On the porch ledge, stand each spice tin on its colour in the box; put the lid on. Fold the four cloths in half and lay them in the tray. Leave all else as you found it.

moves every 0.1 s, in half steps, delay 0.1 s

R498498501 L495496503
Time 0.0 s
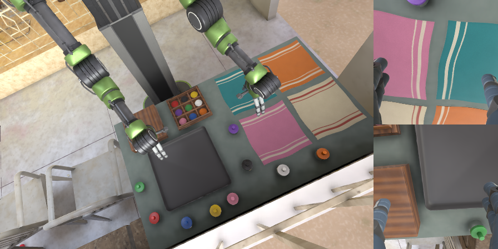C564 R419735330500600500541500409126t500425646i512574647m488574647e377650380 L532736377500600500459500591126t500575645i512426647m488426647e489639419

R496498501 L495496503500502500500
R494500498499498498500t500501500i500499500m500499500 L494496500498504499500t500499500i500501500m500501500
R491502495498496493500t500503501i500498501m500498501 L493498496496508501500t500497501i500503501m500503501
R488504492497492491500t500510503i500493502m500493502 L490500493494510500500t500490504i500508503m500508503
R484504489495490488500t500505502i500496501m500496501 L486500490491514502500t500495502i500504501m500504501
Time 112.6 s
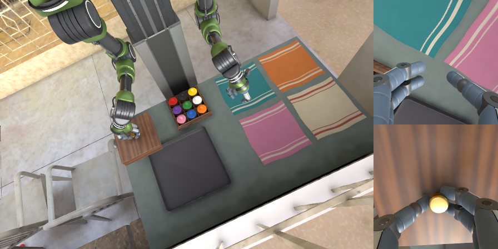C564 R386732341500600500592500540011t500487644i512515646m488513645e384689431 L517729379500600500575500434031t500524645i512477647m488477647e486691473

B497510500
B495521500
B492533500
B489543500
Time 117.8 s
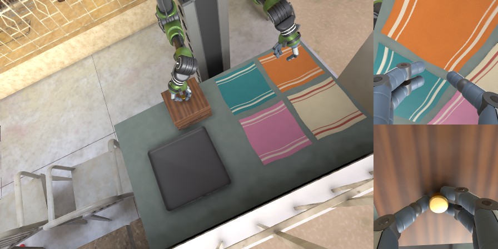C564 R448739391500600500592500540010t500486644i512515646m488513645e440690480 L575729430500600500575500434031t500524645i512477647m488477647e544691524

R500512500
R499514502
R499514502t500526487i500475488m500478488
R499512502
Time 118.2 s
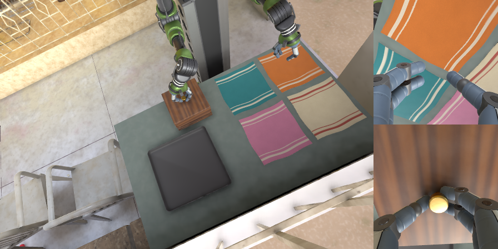C564 R448741391500600500592500540010t500486644i512515646m488513645e440690480 L575729430500600500575500434031t500524645i512477647m488477647e544691524

R502510501
R502506501
hold
R500500500
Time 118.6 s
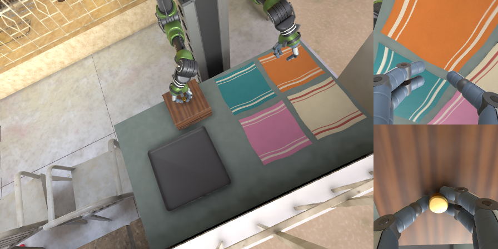C564 R448743391500600500592500540010t500486645i512514646m488513645e440690480 L575729430500600500575500434031t500524645i512477647m488477647e544691524

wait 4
R499498502
R499500502
R499502502
R500504500
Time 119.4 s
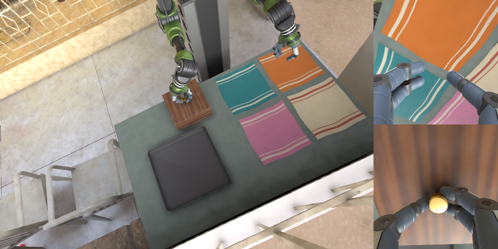C564 R448744391500600500592500540010t500486645i512514646m488513645e440690480 L575729430500600500575500434031t500524645i512477647m488477647e544691524

R500504500
R500504500
R499504502
R499504502
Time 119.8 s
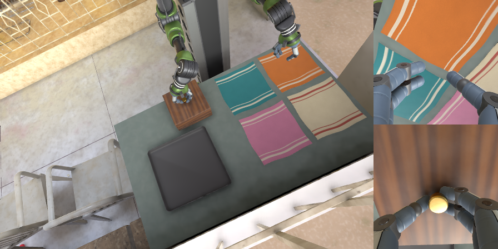C564 R448745391500600500592500540010t500486645i512514646m488513645e440690480 L575729430500600500575500434031t500524645i512477647m488477647e544691524

R499504502
R500504500
hold
R500504500
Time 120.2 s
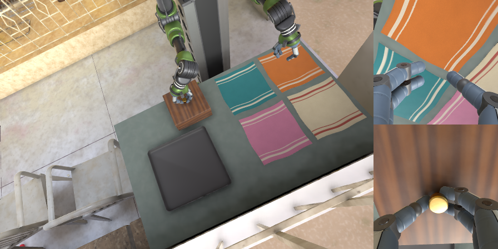C564 R448746391500600500592500540010t500486645i512514646m488513645e440690480 L575729430500600500575500434031t500524645i512477647m488477647e544691524

R500504500
R499504502
R499506502
R499506502
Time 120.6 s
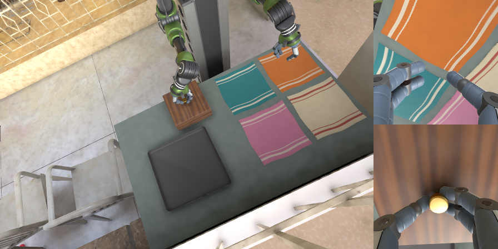C564 R448746391499600500592501540010t500487644i512514646m488513645e439690480 L575729430500600500575500434031t500524645i512477647m488477647e544691524

R500508500
hold
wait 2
R500498500500500500500
R500498500501500498500m500477487
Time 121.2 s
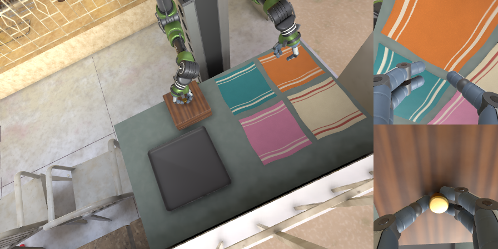C564 R448746391499600500592501540010t500487644i512514645m488513645e439690480 L575729430500600500575500434031t500524645i512477647m488477647e544691524

hold
hold
hold
hold
R499500502
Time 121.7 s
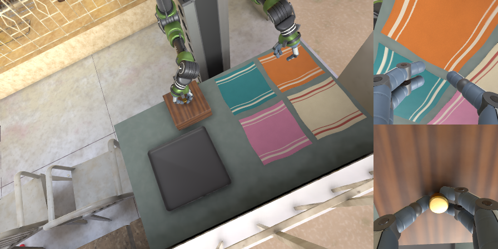C564 R448746391499600500592501540010t500487644i512514646m488513645e439690480 L575729430500600500575500434031t500524645i512477647m488477647e544691524

R499504502
R499510502
R499512502
R499514502
R500514500501500496500
Rt500525488i500476490
